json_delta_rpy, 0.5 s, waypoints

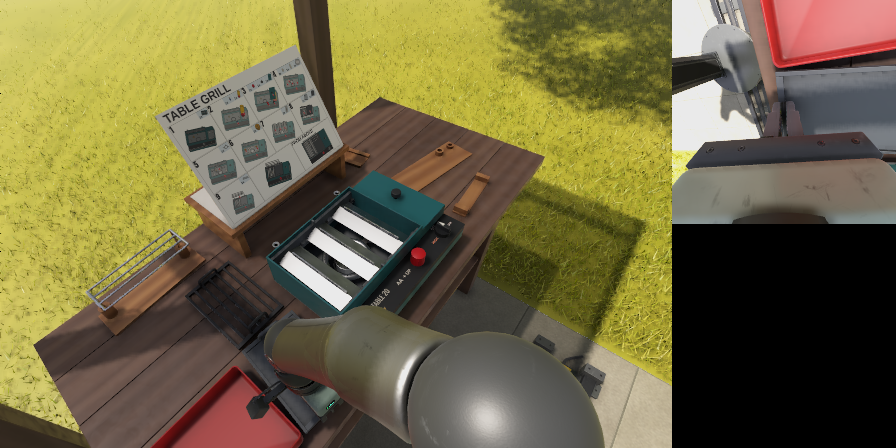R 450 -50 50, -16 2 -99, 98 -8 -16, 7. Base. Camera 265 39 775, 48 -46 -75, -74 -67 -7

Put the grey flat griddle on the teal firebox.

{"arm": {"position": {"x": 12.6, "y": -29.0, "z": 120.0}, "rotation": {"roll": -0.7, "pitch": -1.0, "yaw": -0.8}, "grip": 0.00}, "base": {"forward": 0.0, "left": -0.3, "turn_left": 0.0}}
